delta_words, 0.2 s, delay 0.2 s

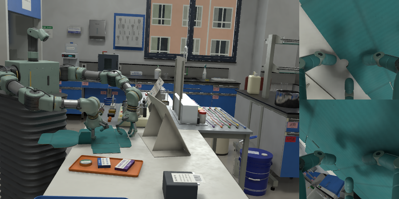R -287 508 1687, 1 81 59, -87 30 -40, 52, tips 0 -34 134, 29 17 135, -29 17 135. L -109 525 1732, -14 99 -1, -97 -14 -21, 52, tips 0 34 135, 29 -17 135, -30 -17 135. Base. Camera 1389, 1 17 98, 100 -5 0

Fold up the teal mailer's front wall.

R away 1 tipaway 0 open 1t500501500i499500500m500500500 L right 3 near 3 tipright 1 open 1t500500500i501500500m500499501 B500500500
